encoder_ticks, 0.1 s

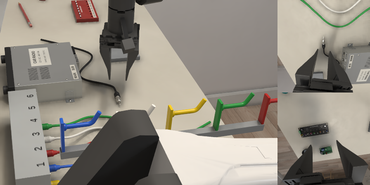R joints 0 27 72 83 89 0, 398 -297 917, -4 1 -100, 0 100 1, 75. L joints -15 19 96 67 88 59, 382 344 864, -2 -4 -100, -96 27 0, 34. Camera 161 -499 1415, 25 79 -56, 96 -27 6
2051,2359,2866,2996,3066,2051,75,1872,2260,3143,2807,3048,2715,34

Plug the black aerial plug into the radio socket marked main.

2051,2359,2866,2996,3066,2051,75,1856,2245,3185,2777,3046,2811,34
